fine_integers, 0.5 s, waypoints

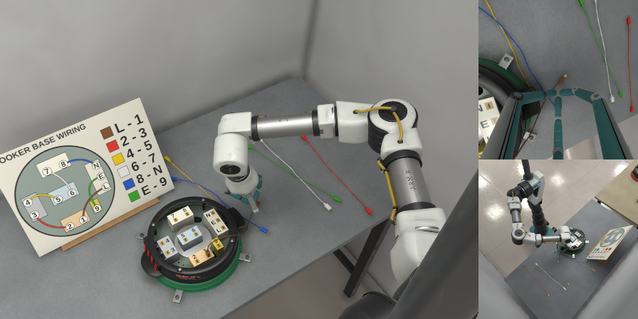R 553 -207 68, 8 -29 -95, -66 -73 17, 8, tips 0 -11 199, 9 5 199, -9 5 200. Base. Camera -43 217 1127, 54 -34 -77, -52 -85 1
55300,-20675,6817,26997,-10045,2575,802,0,-1062,19946,908,501,19907,-892,502,19992,0,0,0

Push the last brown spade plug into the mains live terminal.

55855,-22030,3711,26904,-10323,2664,845,0,-1016,20006,940,513,19918,-918,522,20002,6,-17,1
